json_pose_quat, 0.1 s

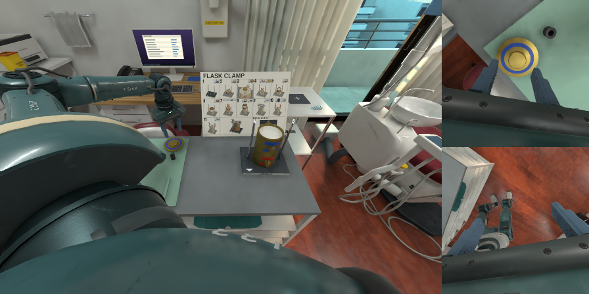R 373 -303 476, 0 0 -100, 0 -100 0, 110. L 348 569 98, 0 0 -100, -100 9 0, 54. Base. Head 42 45. Camera 90 55 536, 53 47 -71, 67 -74 0
{"right": {"position": [0.373, -0.303, 0.476], "rotation": [0.000, -1.000, 0.001, 0.000], "gripper": 0.110}, "left": {"position": [0.348, 0.569, 0.098], "rotation": [0.000, 0.675, -0.738, 0.001], "gripper": 0.054}, "base": [0.000, 0.000, 0.000], "head": [0.735, 0.785]}

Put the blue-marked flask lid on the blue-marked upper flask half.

{"left": {"position": [0.342, 0.580, 0.068], "rotation": [-0.002, 0.674, -0.738, 0.001]}}
